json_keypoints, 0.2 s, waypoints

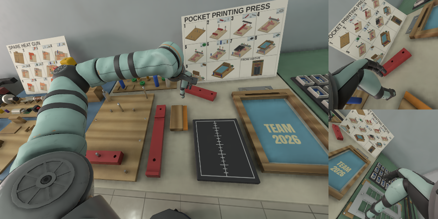R 540 -272 1085, 0 0 -100, 94 34 0, 81, tips 13 -10 103, 18 89 104, 3 90 105. L 552 255 920, -1 1 -100, -99 -13 1, 45, tips 13 -10 105, 20 -68 106, 5 -69 106. Base. Head 36 35. Camera 202 52 1251, 49 49 -72, 57 -81 -16
{"right": {"points": [540.1, -272.2, 1204.9, 493.1, -289.5, 1084.8, 587.7, -255.2, 1085.0], "thumb": [12.7, -10.5, 103.3], "index": [17.8, 89.1, 104.2], "middle": [3.4, 89.7, 105.2]}, "left": {"points": [553.1, 253.9, 1039.9, 519.5, 250.4, 920.2, 584.3, 259.1, 919.6], "thumb": [13.0, -10.2, 104.7], "index": [20.4, -68.0, 105.5], "middle": [5.0, -68.6, 105.8]}, "base": [0.0, 0.0, 0.000], "head": [0.632, 0.604]}

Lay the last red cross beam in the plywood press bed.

{"right": {"points": [539.1, -272.4, 1205.3, 492.4, -289.6, 1085.1, 586.9, -255.3, 1085.5], "thumb": [12.6, -10.3, 103.3], "index": [17.8, 89.0, 104.3], "middle": [3.4, 89.6, 105.3]}, "left": {"points": [591.0, 236.8, 1028.2, 558.4, 235.8, 908.2, 623.9, 238.9, 908.3], "thumb": [12.9, -10.5, 104.7], "index": [20.4, -68.6, 105.5], "middle": [4.9, -68.4, 105.7]}, "base": [0.1, -0.1, 0.000]}
